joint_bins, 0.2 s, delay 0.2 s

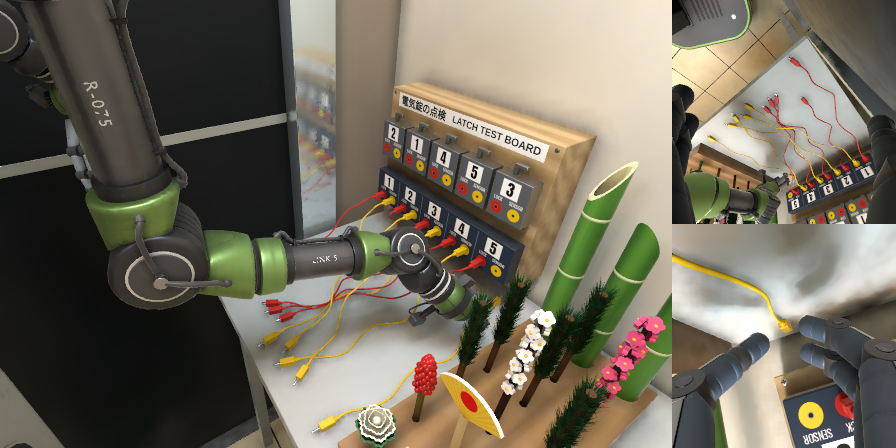R joints 71 -7 87 -40 -45 -52, 222 -692 831, 44 -60 -67, 89 40 22, 22, tips 0 -20 146, 12 19 147, -12 19 147. L joints -60 -2 140 -25 -94 -144, 309 -92 1113, 8 -21 -97, 96 -26 14, 126, tips 0 75 145, 12 -74 147, -12 -74 147. Torso joints 727. Base. Camera -282 -404 1370, 83 -4 -56, -5 -100 0

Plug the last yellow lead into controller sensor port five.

128 129 127 128 128 128 45 128 128 128 128 128 128 128 128 128 128 128 128 128 128 128 255 128 128 128 128 128 128 128 128 128 128 128 128 128
